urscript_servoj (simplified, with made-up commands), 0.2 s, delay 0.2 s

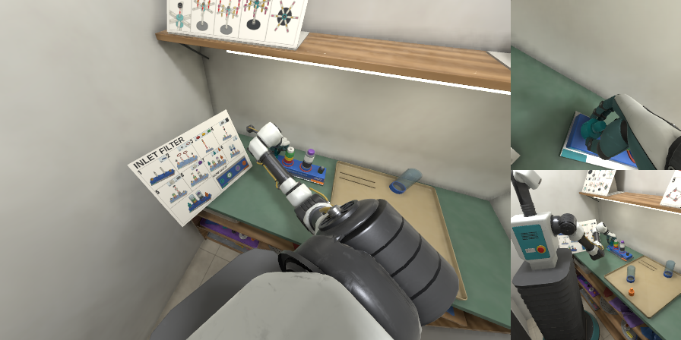R joints 16 27 89 -8 -90 65, 461 -495 74, -1 0 -100, 34 -94 0, 29, tips 14 24 124, 24 68 126, 6 67 125, -10 43 56, -22 41 51. Torso joints 392. Base. Head -38 50. Camera 59 -52 669, 49 -39 -77, -62 -79 1
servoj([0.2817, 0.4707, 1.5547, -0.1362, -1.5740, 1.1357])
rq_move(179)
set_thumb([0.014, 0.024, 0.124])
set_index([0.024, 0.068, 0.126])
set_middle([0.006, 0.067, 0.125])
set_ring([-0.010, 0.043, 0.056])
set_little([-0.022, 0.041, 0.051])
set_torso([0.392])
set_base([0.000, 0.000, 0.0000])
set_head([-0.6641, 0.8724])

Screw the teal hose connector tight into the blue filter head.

servoj([0.1328, 0.6395, 1.6848, 0.1726, -1.3427, 0.8411])
rq_move(157)
set_thumb([0.014, 0.020, 0.124])
set_index([0.024, 0.072, 0.126])
set_middle([0.006, 0.071, 0.125])
set_ring([-0.011, 0.042, 0.056])
set_little([-0.021, 0.042, 0.052])
